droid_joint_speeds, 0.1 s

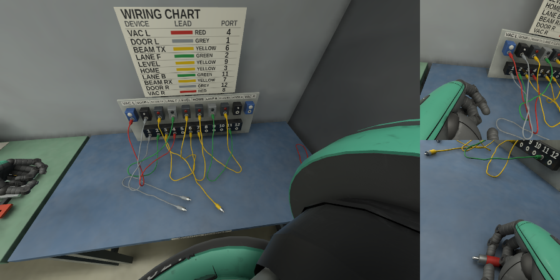R joints -45 28 51 86 93 -81 -71, 115 -517 -5, -12 30 -95, 93 36 0, 1, tips 18 34 105, 23 57 107, 6 44 70, -10 40 62, -21 39 56. L joints 28 68 -29 87 121 -59 -2, 481 288 224, -22 -73 -65, -97 24 5, 11, tips 18 -28 106, 17 -65 108, 6 -43 74, -10 -40 66, -21 -39 60. Torso joints 385. Base. Head -28 45. Camera 79 -38 595, 61 -33 -72, -47 -88 1

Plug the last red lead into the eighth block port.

[-0.01, 0.00, 0.01, 0.02, 0.01, -0.01, 0.02, 1.00, 0.000, 0.000, 0.000, 0.000, 0.000, 0.000, 0.000, 0.001, -0.018, 0.001, -0.001, -0.018, -0.002, 0.005, -0.010, 0.00, 0.00, 0.00, 0.00, 0.00, 0.00, 0.01, 0.88, 0.000, 0.000, 0.000, 0.000, 0.000, 0.000, 0.000, 0.000, 0.000, 0.000, 0.000, 0.000, 0.000, 0.000, 0.000, 0.000, 0.000, 0.000, 0.00, 0.00, 0.00]
